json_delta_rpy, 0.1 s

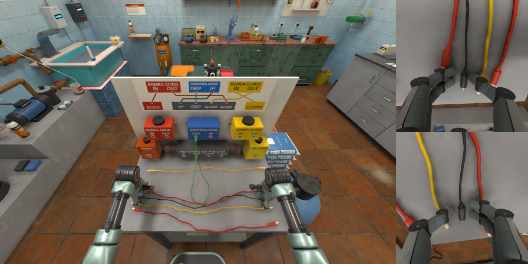R 391 -321 17, 0 -7 -100, 99 -12 1, 24, tips 0 -21 145, 12 20 146, -12 20 146. L 404 287 17, 2 6 -100, -99 12 -1, 24, tips 0 22 145, 12 -20 146, -12 -20 146. Base. Head 0 46. Camera 131 0 763, 70 0 -72, 0 -100 0

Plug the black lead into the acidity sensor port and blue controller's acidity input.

{"right": {"grip": 0.15, "thumb": {"thumb_x": 0.0, "thumb_y": 2.4, "thumb_z": 0.4}, "index": {"index_x": 0.0, "index_y": -2.5, "index_z": -0.1}, "middle": {"middle_x": 0.0, "middle_y": -2.6, "middle_z": 0.0}}, "left": {"grip": 0.14, "thumb": {"thumb_x": 0.0, "thumb_y": -2.7, "thumb_z": -0.1}, "index": {"index_x": 0.0, "index_y": 2.4, "index_z": -0.3}, "middle": {"middle_x": 0.0, "middle_y": 2.0, "middle_z": 0.0}}}
